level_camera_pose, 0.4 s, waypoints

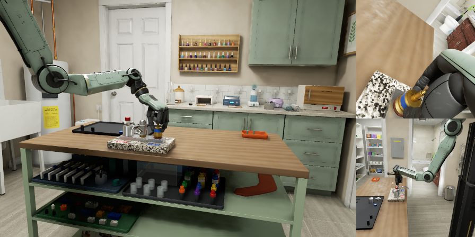R -88 226 1042, 1 100 1, 93 0 -37, 15, tips 20 32 148, 20 78 150, 8 54 76, -13 52 68. Base. Camera 1143, 0 17 99, 100 -2 0
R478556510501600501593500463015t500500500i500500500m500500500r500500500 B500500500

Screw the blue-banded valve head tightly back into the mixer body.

R477557511500600500552500414000t502520494i503480494m500500501
